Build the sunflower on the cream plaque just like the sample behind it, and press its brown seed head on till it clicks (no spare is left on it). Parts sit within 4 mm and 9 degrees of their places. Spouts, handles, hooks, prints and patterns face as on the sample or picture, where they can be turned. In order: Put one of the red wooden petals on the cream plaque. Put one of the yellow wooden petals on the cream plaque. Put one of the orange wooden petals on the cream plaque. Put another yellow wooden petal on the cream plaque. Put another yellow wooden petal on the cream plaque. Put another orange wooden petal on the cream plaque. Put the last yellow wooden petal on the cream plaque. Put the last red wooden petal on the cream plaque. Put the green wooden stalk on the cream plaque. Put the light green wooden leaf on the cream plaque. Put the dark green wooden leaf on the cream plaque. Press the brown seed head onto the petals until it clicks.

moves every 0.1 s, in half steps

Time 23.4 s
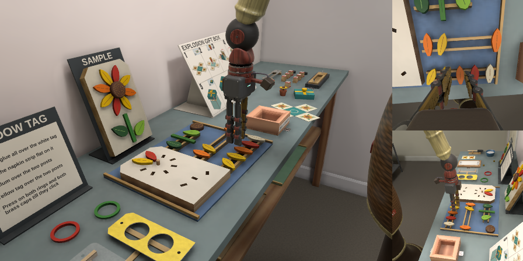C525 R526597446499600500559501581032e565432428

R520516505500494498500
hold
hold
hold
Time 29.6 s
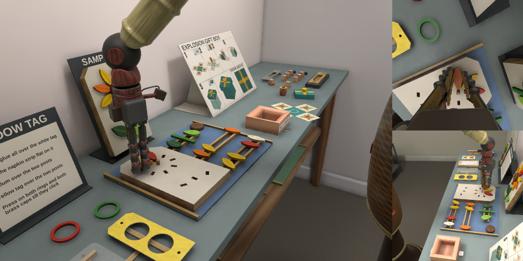C525 R457600418501600500446500584023e538464407

R506504499
hold
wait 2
R506504501
R508504501
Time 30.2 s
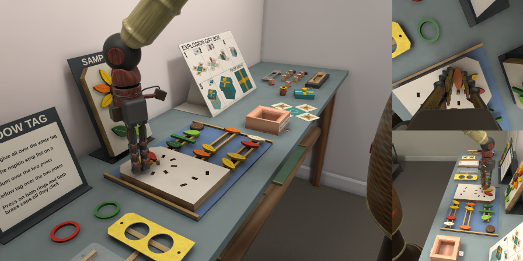C525 R457600418500600501446500584023e538464407

hold
R508504499
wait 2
R508506497
R506506499
R504506499
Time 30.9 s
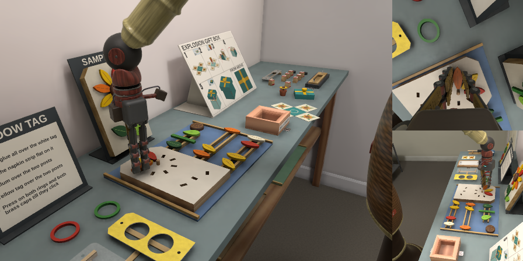C525 R457600418500600501446499584023e539464407

R504504501
hold
R506506503
R503504505
R505504505
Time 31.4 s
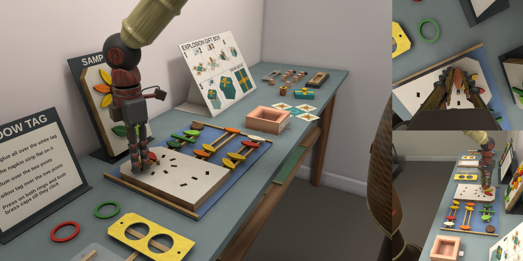C525 R457600418500600500446500584023e538464407

hold
R507504505
R509504505
hold
R511506506
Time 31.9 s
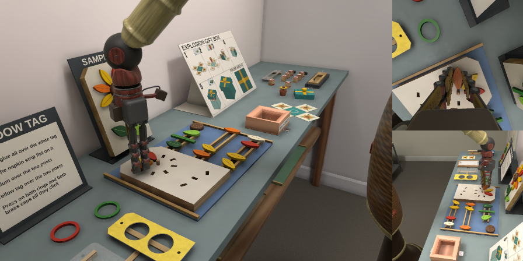C525 R457600418500600500446500584023e539464407

R512506504
R512504502
R510504501
hold
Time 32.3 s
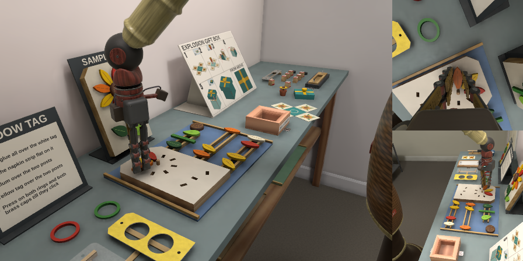C525 R457600418499600500446500584023e539463407

R508506501
hold
R506508501
R506508499
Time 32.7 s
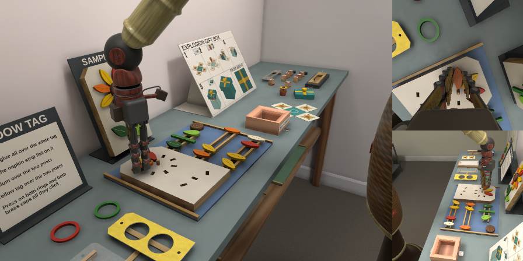C525 R457600418500600500446500584023e539464407

R508506497
R507506495
R505506493
R505506493498500500500
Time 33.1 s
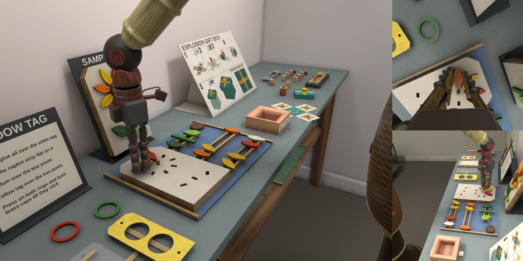C525 R457600418500600501446499584023e539464407

R505504495
R503504492
hold
R501504494
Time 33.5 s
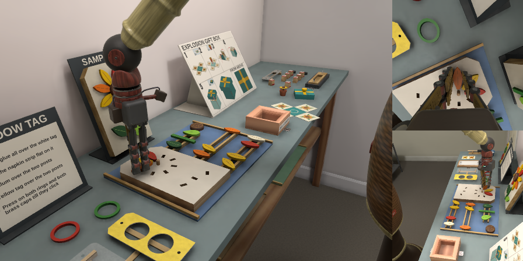C525 R457600417500600501446499584023e538464406

R501504496
R499504496
R498504498
R498504500
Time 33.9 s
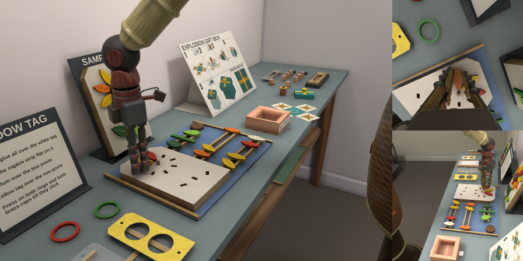C525 R457600417501600500446500584023e538465407

R499504504
R499502504
R499502506
R501502508
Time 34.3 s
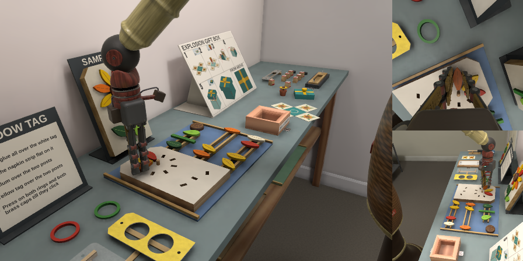C525 R457600417501600500446501584023e538466407

R503502510
R504502513
R508502511
R511502508
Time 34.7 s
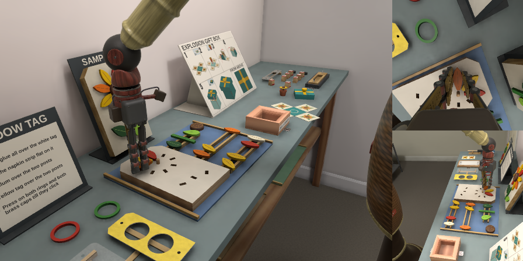C525 R456600419500600499446500584023e538465408

R514502504
R516504500
R518504499
R521506497
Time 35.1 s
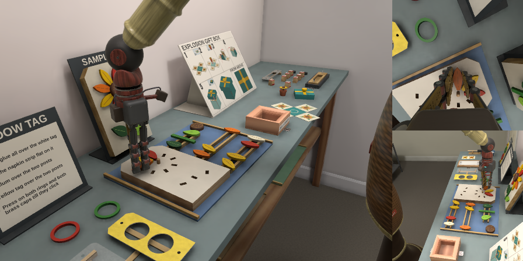C525 R457600419499600500446499584023e539463408

R521506495
R519506493
R516508490
R512508490
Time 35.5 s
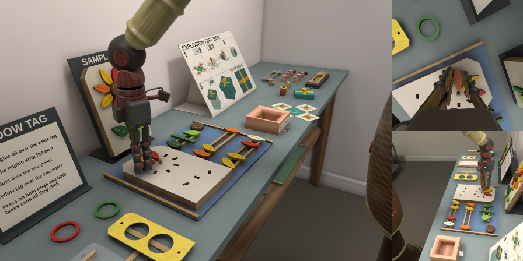C525 R458601418499600501446499584023e539463407

R508508489
R506508487
R507506491
R508506497
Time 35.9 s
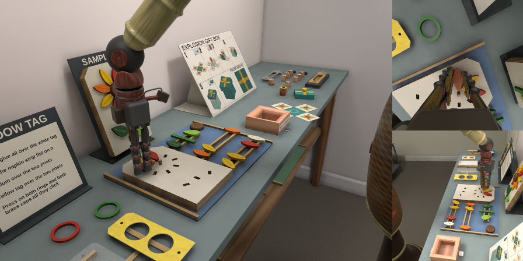C525 R458601417499600501446499584023e539463406

R510506501498498500500
hold
R510506499498496498500
R508506499
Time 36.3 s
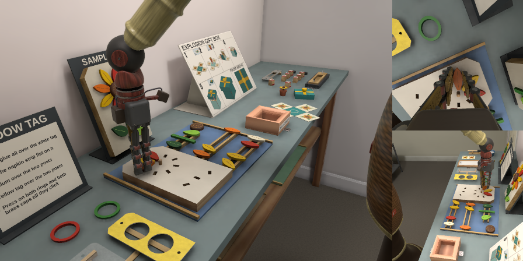C525 R458601417500600500444500583023e539463407

hold
R508506501500500500500
hold
R508506501500502500500
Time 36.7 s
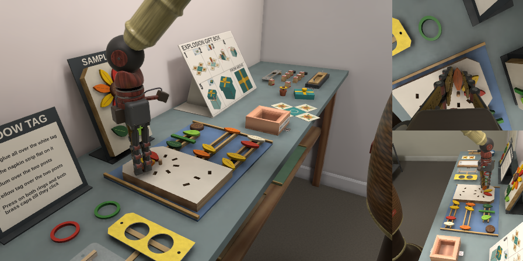C525 R458601417500600500444500583023e539463407

R504506499
R502506498
R503506496
R499504496
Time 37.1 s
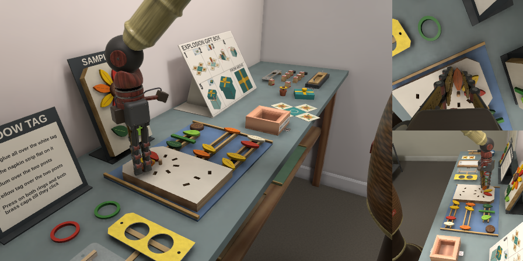C525 R458601417500600500445500584023e539464407

R497504495
R495504493
R493504493
R491502495
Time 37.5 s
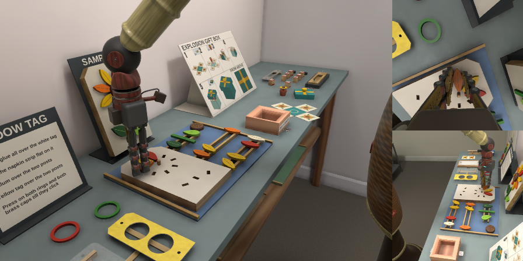C525 R457601417501600501445500584023e538465406

hold
R498502500
R500502502
R497502504
R495502505
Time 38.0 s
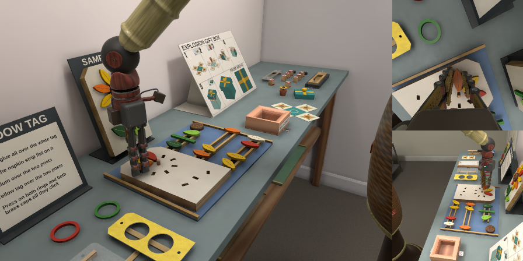C525 R457601417501600500445501584023e538466406

R495502507
R495502507
R503502505
R506502503500500502500
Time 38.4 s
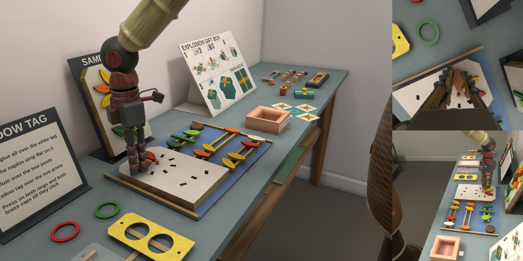C525 R456601417500600500445500584023e538466407

R508502501500502502500
R508502499
R508502499502502500500
R508504501
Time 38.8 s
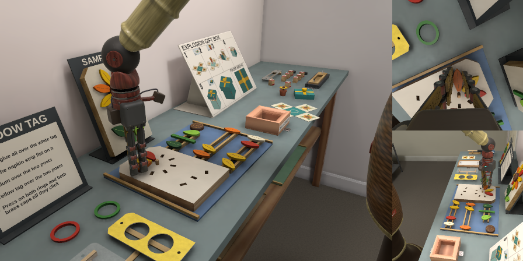C525 R456601417500600500446500584023e538466407

R508504503500502500500
R507504505
R507506507
hold
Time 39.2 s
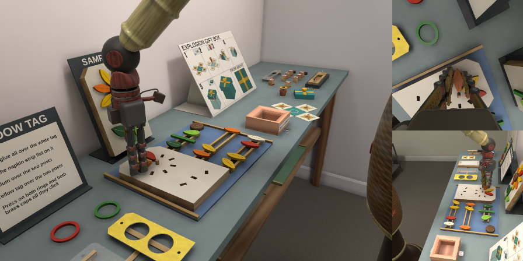C525 R456601417500600500447500585023e538466407

R509506509
R508506511
R510506514
R510506512
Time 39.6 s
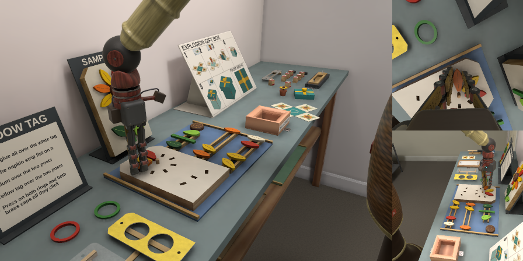C525 R456601418499600499447500585023e538466408

R511506508
R514504504
hold
R516506502
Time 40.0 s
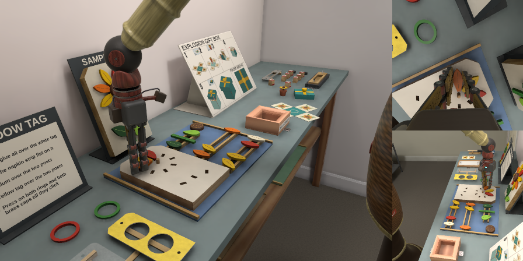C525 R456601419499600500447500585023e538465408

R518506503
R520508501
R520508499
R519508497
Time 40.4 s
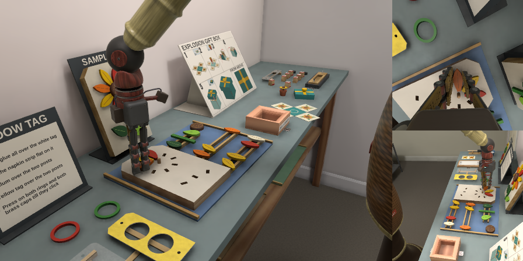C525 R457601419498600500447499585023e539464408

R517508494
R517508492
R520508491
R518508488
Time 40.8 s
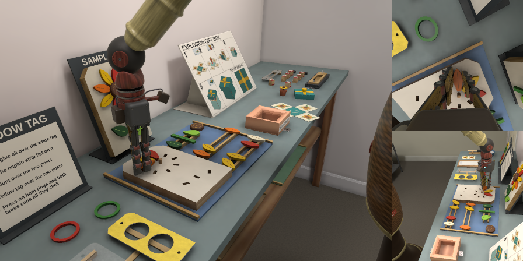C525 R458601418499600501447499585023e539463407

hold
R509508493
R505508493
hold
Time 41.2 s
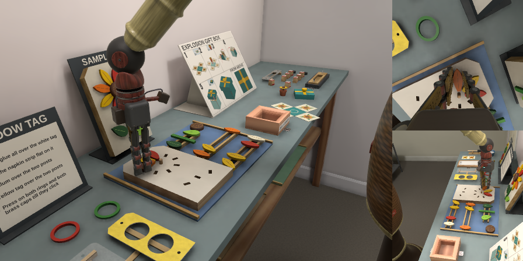C525 R458601418499600501447499585023e539464407

hold
R509506495498498500500
R508506497
R508504499
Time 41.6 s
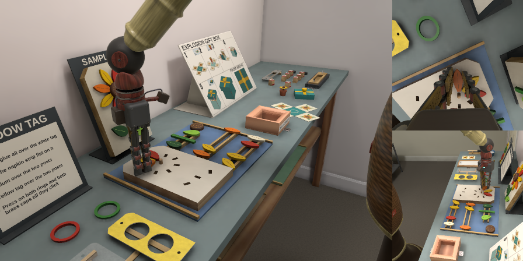C525 R458601418499600501446499584023e539464407

R508506499498498500500
R508506499498498500490
R508506499500498500500
hold
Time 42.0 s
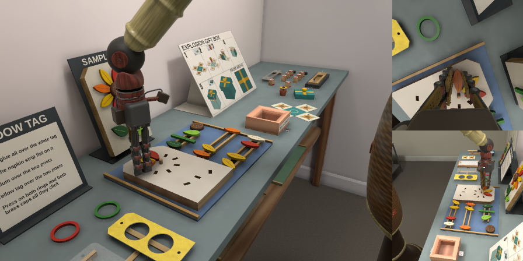C525 R458601418499600501445499584023e539464407

R508508499500500500500
R503508496500500502500
R497508492
R493508491
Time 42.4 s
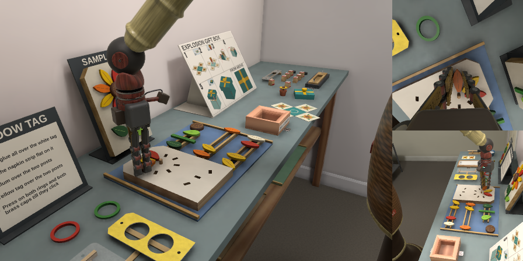C525 R458602417499600501446498584023e539464407

R495506493
R504502501
hold
R504496501500500500500
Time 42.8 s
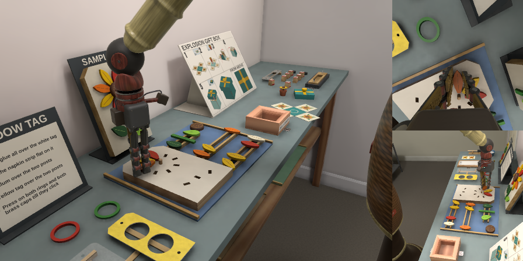C525 R457602417499600501446499584022e538464407

hold
hold
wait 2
R502496498500500500510
hold
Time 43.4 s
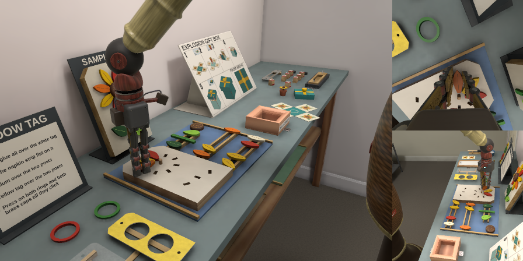C525 R457602417499600501446499584022e538464407

R502496498500500500506
hold
R504496501
R504486501
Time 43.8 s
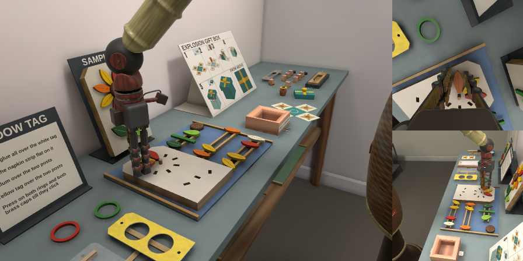C525 R457602417499600501446499584028e538464407

R504474501500500500484
R509472505
R519484509
R517494509
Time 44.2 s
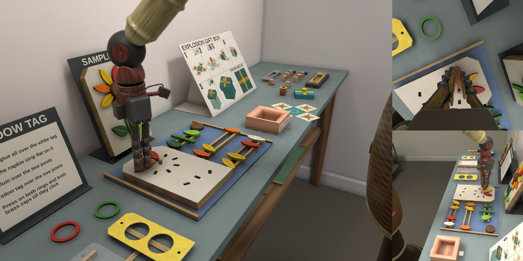C525 R459598418499600501446499584013e540461407

R507496505
hold
R504502501
R504504501
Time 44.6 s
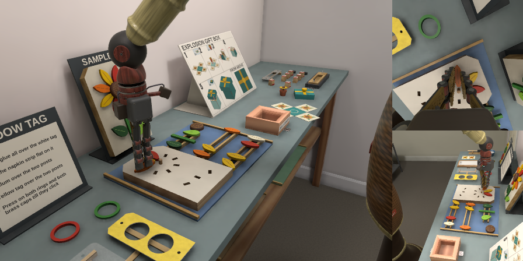C525 R459599419499600501446499584013e540461407

R504508501
R504516501
R504524501
R504524499
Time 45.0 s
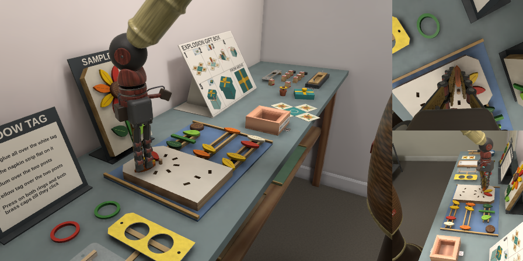C525 R459600419499600501446499584013e539462407

hold
R504516499
hold
hold
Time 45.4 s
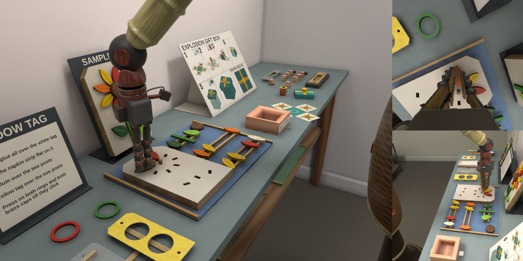C525 R459600419500600501446499584013e539463407

R504502499500500502500
R506484499500500502516
R522468503500512502500
R543456510500528502500
